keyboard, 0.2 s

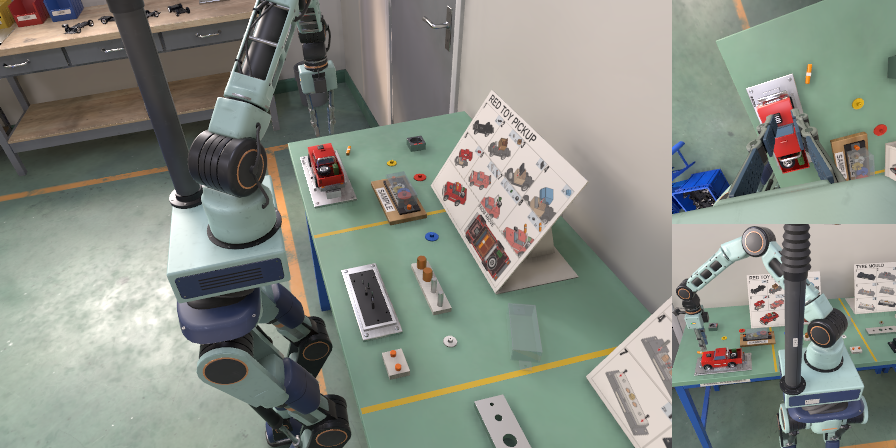R -97 704 1313, 1 100 0, 99 -1 17, 28. Base. Camera 835, -6 63 77, 100 9 0

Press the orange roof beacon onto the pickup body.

> d34 w33 e9 z3
